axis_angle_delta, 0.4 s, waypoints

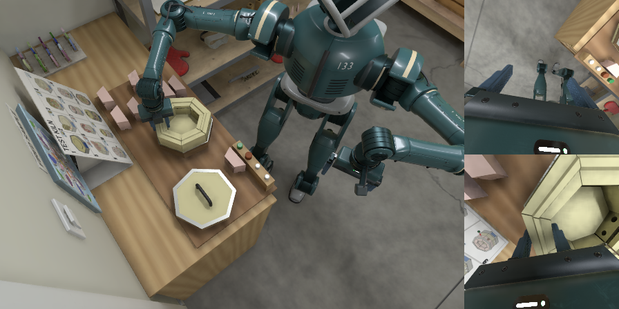R 411 -444 908, 1 0 -100, -72 70 0, 39. L 380 201 1075, 0 0 -100, 0 -100 0, 110. Base. Camera 831 69 1872, -41 -21 -89, -48 88 2

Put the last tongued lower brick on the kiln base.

right position: 0.0 0.0 0.0; rotation: -0.27 0.63 -0.73 0.7; gripper: 5.0
left position: 0.1 -0.1 0.0
base: 0.0 0.0 0.0
